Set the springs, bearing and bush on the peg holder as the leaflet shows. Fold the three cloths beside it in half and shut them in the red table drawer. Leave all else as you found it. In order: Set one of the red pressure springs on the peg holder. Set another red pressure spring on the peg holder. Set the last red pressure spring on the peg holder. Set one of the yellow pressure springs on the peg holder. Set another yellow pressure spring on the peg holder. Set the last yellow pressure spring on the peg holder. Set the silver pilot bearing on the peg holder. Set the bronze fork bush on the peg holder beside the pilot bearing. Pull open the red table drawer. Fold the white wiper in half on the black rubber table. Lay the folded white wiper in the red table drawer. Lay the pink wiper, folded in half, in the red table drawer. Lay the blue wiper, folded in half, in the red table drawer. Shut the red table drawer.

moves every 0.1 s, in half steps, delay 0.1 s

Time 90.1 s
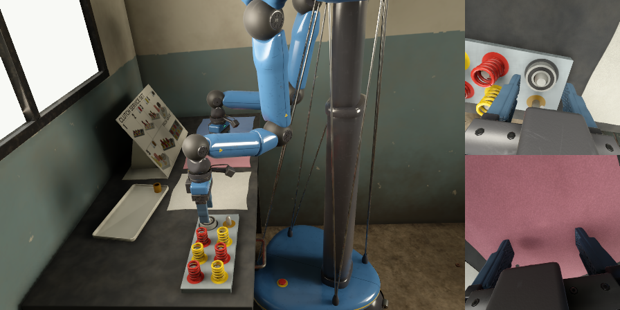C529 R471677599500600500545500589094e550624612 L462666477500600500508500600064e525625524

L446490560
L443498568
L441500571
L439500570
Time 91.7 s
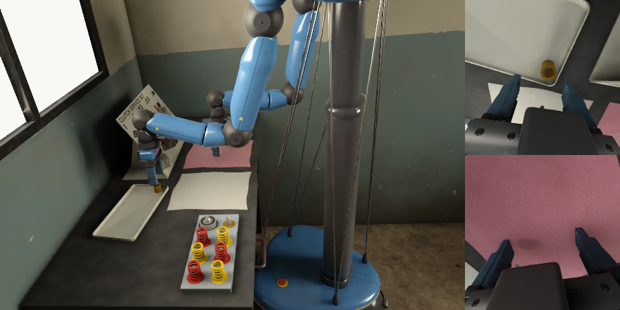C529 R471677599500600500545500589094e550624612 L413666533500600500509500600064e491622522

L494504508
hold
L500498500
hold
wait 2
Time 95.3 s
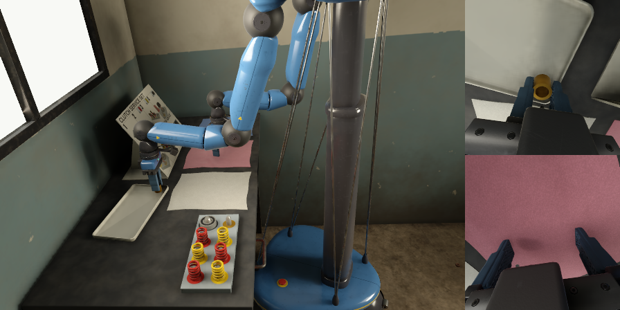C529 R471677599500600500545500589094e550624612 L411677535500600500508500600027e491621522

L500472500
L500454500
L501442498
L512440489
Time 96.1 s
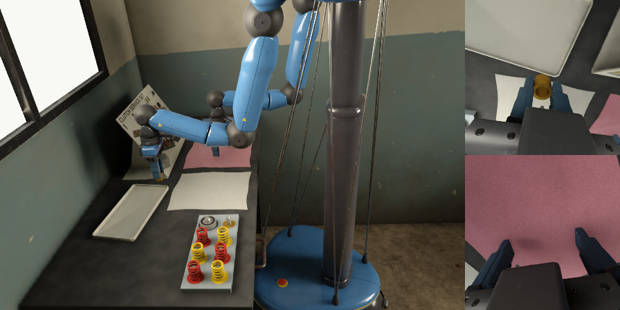C529 R471677599500600500545500589094e550624612 L419661528500600500508500600027e494622521

L566500441
L566500441
L565500443
L566502444
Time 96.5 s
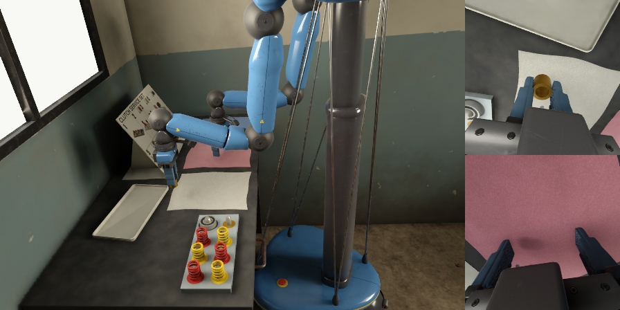C529 R471677599500600500545500589094e550624612 L434661515499600501508500600027e509625518

L567502442
L566500441
L565500443
L565500443
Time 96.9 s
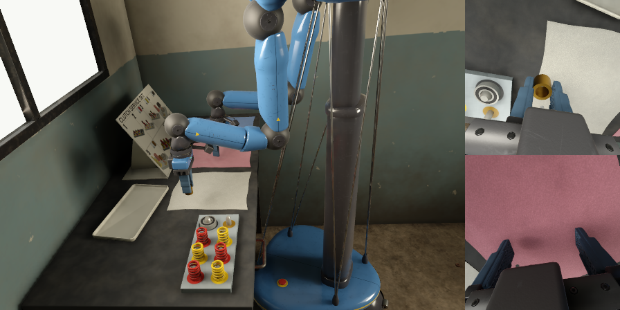C529 R471677599500600500545500589094e550624612 L448661502499600501508499600027e522625519

L552500453
L527500475
hold
hold
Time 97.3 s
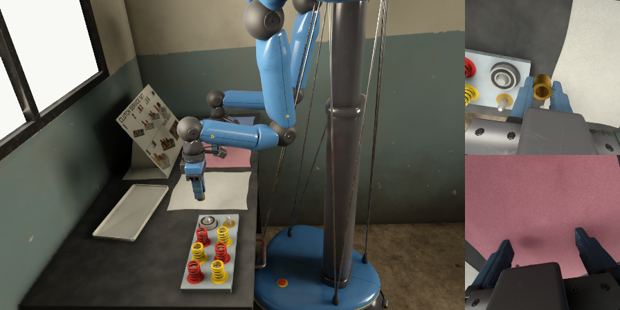C529 R471677599500600500545500589094e550624612 L457661494500600500508500600027e529625523

hold
hold
L499498502
L497498505 B499501501
L494500508500502500500 B497501503
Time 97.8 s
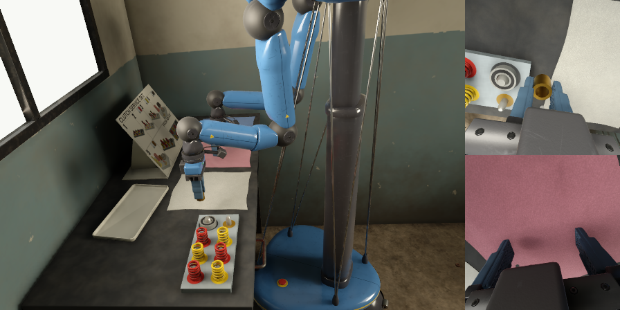C529 R471677599500600500545500589094e550624612 L457661494500600500508500600027e529625523

L490500510 B496501504
L489498512500502500500 B495501504
L490498515 B495502505
L486500520500502500500 B494502506
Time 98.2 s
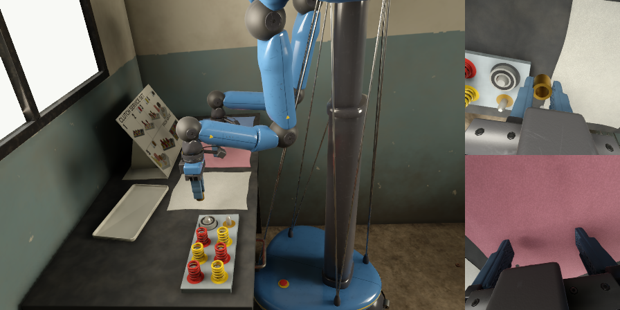C529 R472677597500600500544500590094e550624611 L457661495500600500508500600027e529625520

L482500522502504501500 B493503507
L481500523502504501500 B491503508
L481498526500504500500 B491503509
L478498529500504500500 B490503510
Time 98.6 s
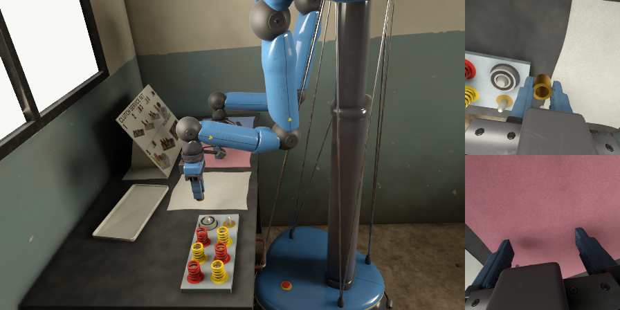C529 R473677593500600500542500591094e551624608 L457661495500600500508500600027e531625516

L476498532500504500500 B489504510
L474500533502504501500 B488504511
L473498535502504501500 B488504512
L470498538500506500500 B488504512
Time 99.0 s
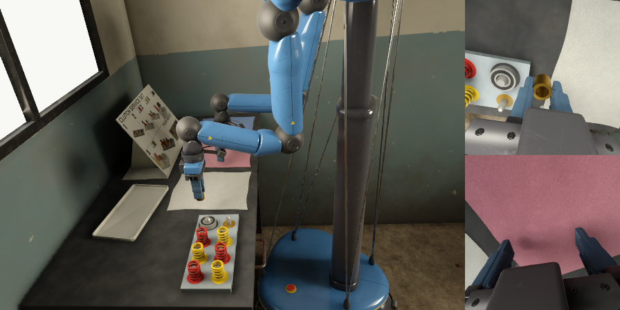C529 R476677586500600500539500592094e553624604 L457661495500600500508500600027e532625510

L470500540500506500500 B487505512
L468500541502506501500 B486505513
L468498541502506501500 B486505514
L466496542500506500500 B485504515
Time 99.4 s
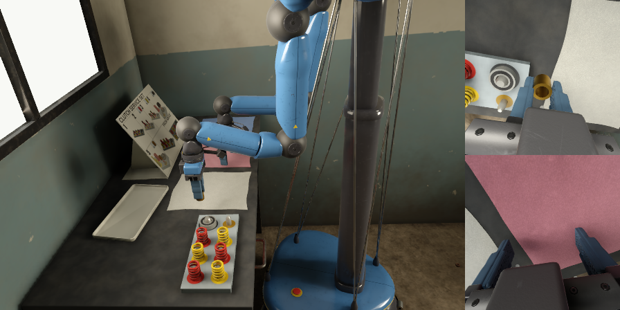C529 R479677579500600500535500594094e556624600 L456662495500600500509500600027e533625503

L466498545500506500500 B485505515
L467500546500506500500 B485505515
L465498547501506501500 B485505515
L463500548503506500500 B484505515
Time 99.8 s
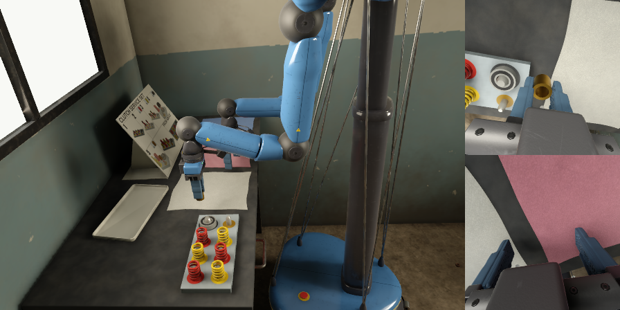C529 R483677570500600500531500595094e559624595 L457661495500600499509501600027e533625497

L464498546500506500500 B484506515
L465498547500506500500 B484506515
L464498546501506501500 B484505516
L464498546501506501500 B484505516
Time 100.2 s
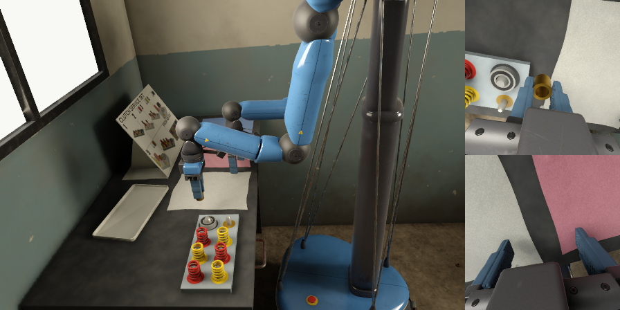C529 R488677561500600500526500596094e563624589 L456661495500600500509500600027e533624492

L464498547500506500500 B484505515
L464498546500506500500 B484505514
L465500545500506500500 B485505515
L469500543500506500500 B486505515
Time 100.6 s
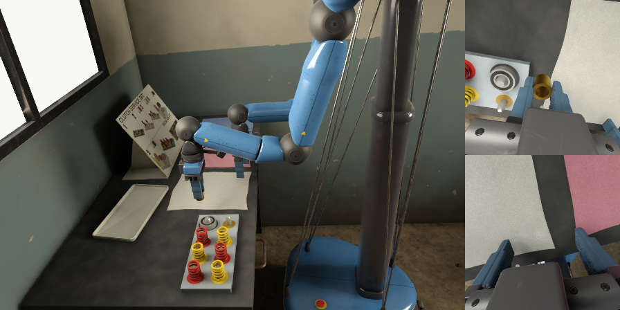C529 R493677553500600500522500598094e567624584 L456661495500600500509500600027e534622488

L468498543501506502500 B486505514
L468498540501506502500 B486505513
L470498540500506500500 B486505513
L472498538500504500500 B487504513
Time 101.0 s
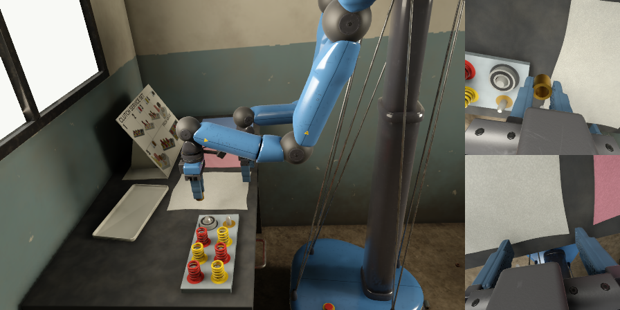C529 R498677545500600500518500598094e570624580 L456661495500600500509500600027e534620485

L473498537500504500500 B488504512
L474498535500504500500 B488504511
L474500532500504500500 B489504510
L476500528501504502500 B490503510
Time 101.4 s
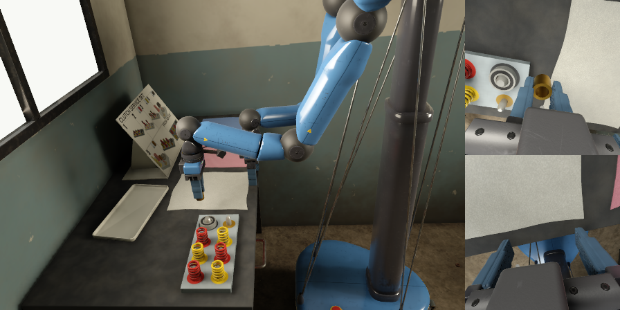C529 R503677539500600500514500599094e573624576 L457661495500600500508500600027e534617483

L480498527501504502500 B491503509
L483498524500504500500 B492503508
L483498522 B493503507
L484498519500502500500 B493502506
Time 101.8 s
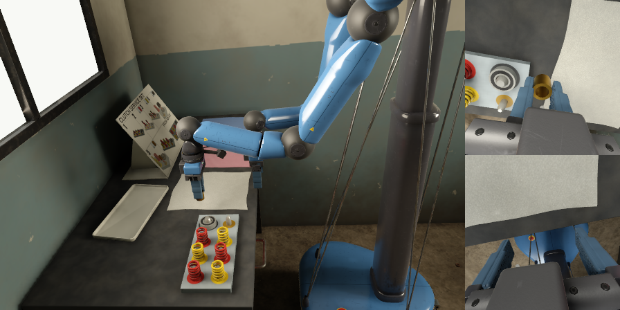C529 R507677534500600500511500599094e576624573 L457661495500600500509500600027e535614482

L487500516 B494502505
L490498514500502500500 B495502505
L493498512 B497501504
L496500508500502500500 B497501503
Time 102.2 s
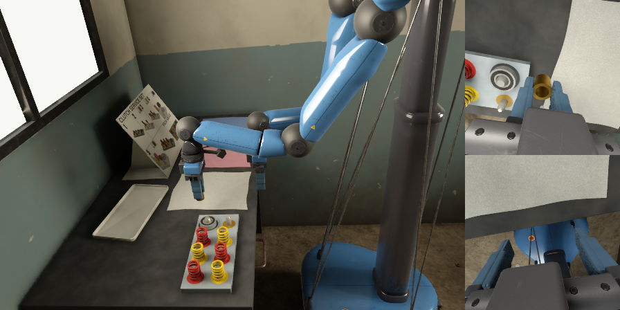C529 R509677531500600500509500600094e578624572 L457661495500600500508500600027e535612481

L494500506
hold
hold
L500498500
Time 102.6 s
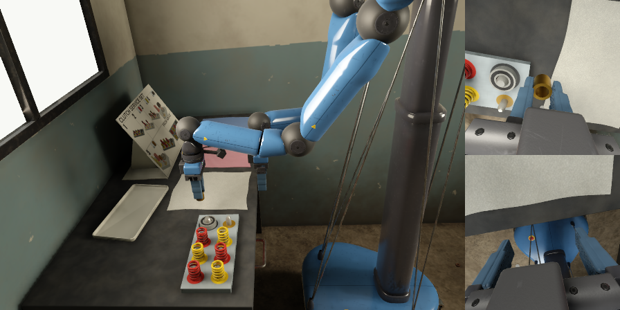C529 R510677530500600500509500600094e578624571 L457661495500600500509500600027e535611481

hold
hold
L507498496
L514498488
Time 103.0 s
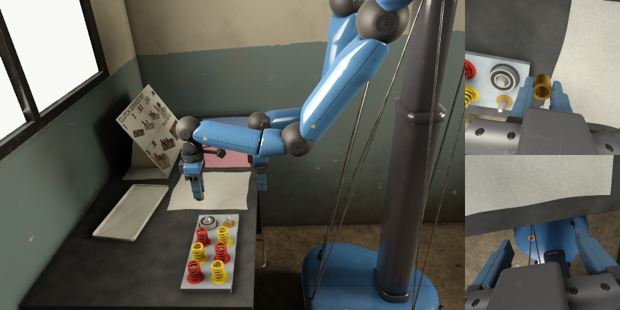C529 R510677530500600500509500600094e578624571 L457661495500600500509500600027e535611481

L521500481
L529500476
L537498468
L541500464
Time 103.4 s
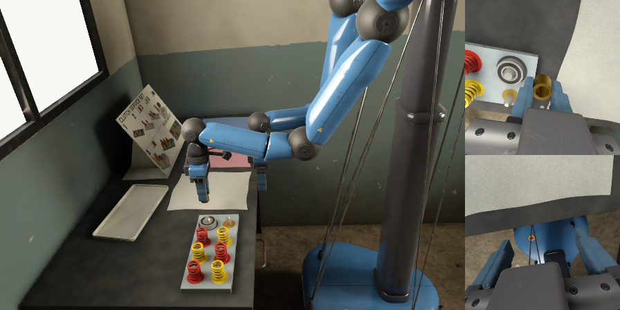C529 R510677530500600500509500600094e578624571 L462661490500600500509500600027e539614479

L542500462
L542500462
L542500462
L541502464
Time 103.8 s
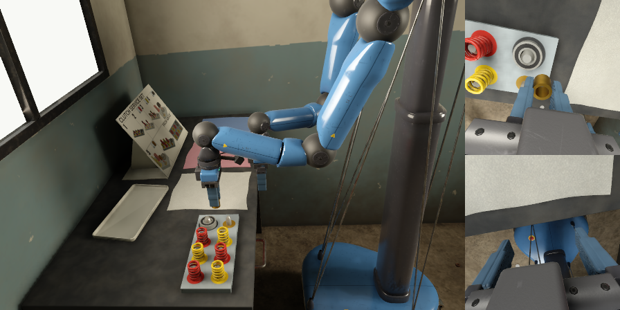C529 R510677530500600500509500600094e578624571 L471661482500600500509500600027e548619475

L535504470
L528506474
L519506482
L512504489
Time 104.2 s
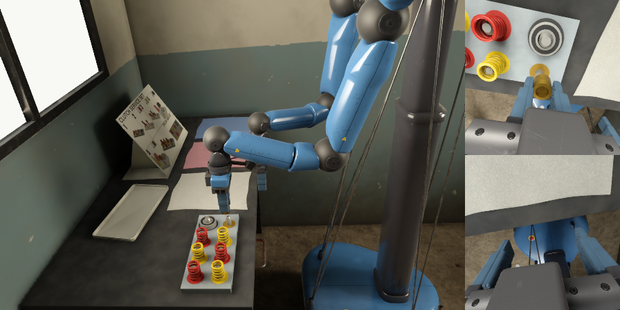C529 R510677530500600500509500600094e578624571 L478662475500600500509500600027e556621473

hold
L502498499
hold
hold
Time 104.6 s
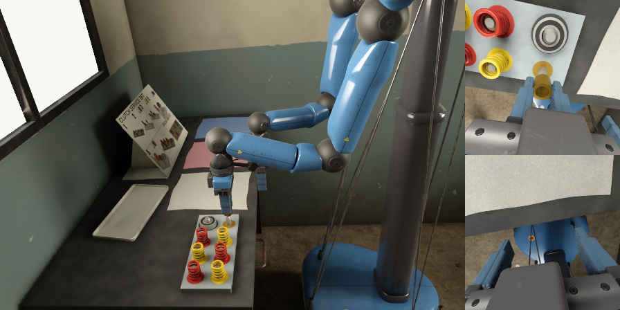C529 R510677530500600500509500600094e578624571 L479663474500600500509500600027e557622473

hold
L500500500
L500504500
L500506500
L500508500
L500510500
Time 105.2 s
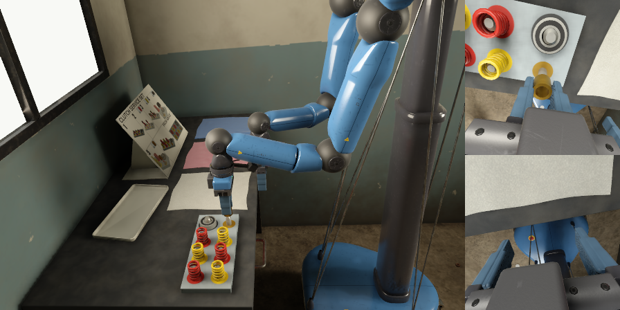C529 R510677530500600500509500600094e578624571 L479664474500600500509500600027e558622473

L500512500
L500510500
L500510500
L503510501
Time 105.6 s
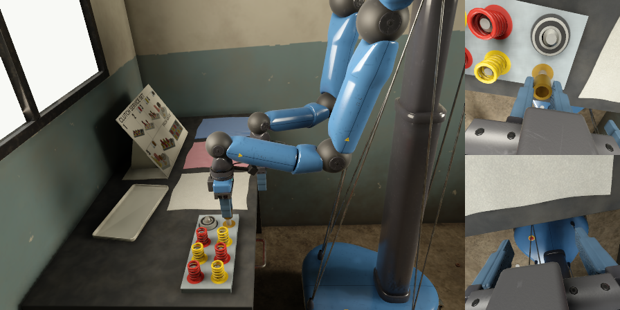C529 R510677530500600500509500600094e578624571 L479666474500600500509500600027e558622473

L503510501
L500510500
L500510500
L500510500
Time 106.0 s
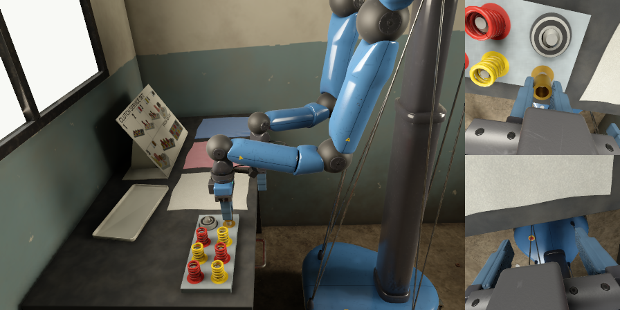C529 R510677530500600500509500600094e578624571 L479669474500600500509500600027e558622473

L500510500
L500510500
L500510500
L502510499
